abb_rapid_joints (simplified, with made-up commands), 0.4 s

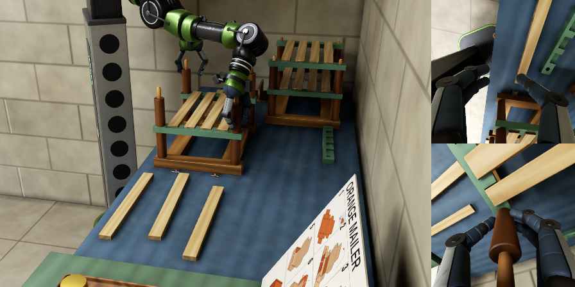R joints 55 -16 104 -41 -88 -91, 176 -486 161, -1 0 -100, 81 59 -1, 20, tips 0 -18 144, 12 19 145, -12 19 145. L joints -68 -35 116 -34 -54 -122, 197 63 152, 0 0 -100, 91 -41 0, 43, tips 0 31 145, 12 -30 146, -12 -30 146. Torso joints 817. Base. Camera -268 -1667 688, 28 86 -43, 95 -31 0
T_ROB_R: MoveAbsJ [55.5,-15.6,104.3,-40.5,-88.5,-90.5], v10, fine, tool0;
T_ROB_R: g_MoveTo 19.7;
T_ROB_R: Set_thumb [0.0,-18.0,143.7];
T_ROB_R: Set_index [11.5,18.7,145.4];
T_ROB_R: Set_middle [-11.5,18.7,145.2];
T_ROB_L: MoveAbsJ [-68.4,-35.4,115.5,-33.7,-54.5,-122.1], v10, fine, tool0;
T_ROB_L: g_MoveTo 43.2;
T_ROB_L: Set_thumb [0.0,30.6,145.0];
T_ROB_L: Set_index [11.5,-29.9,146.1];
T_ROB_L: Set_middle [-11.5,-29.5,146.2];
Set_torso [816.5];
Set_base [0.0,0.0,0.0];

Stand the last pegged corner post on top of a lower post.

T_ROB_R: MoveAbsJ [55.4,-16.0,106.7,-40.5,-90.4,-92.0], v30, fine, tool0;
T_ROB_R: g_MoveTo 20.7;
T_ROB_R: Set_thumb [0.0,-19.0,143.7];
T_ROB_R: Set_index [11.5,19.9,145.5];
T_ROB_R: Set_middle [-11.5,19.9,145.3];
T_ROB_L: MoveAbsJ [-68.4,-35.4,116.0,-33.6,-54.8,-122.4], v10, fine, tool0;
T_ROB_L: g_MoveTo 43.1;
T_ROB_L: Set_thumb [0.0,31.0,144.8];
T_ROB_L: Set_index [11.5,-29.3,146.0];
T_ROB_L: Set_middle [-11.5,-30.3,146.1];
Set_torso [814.8];
Set_base [0.1,0.0,0.0];
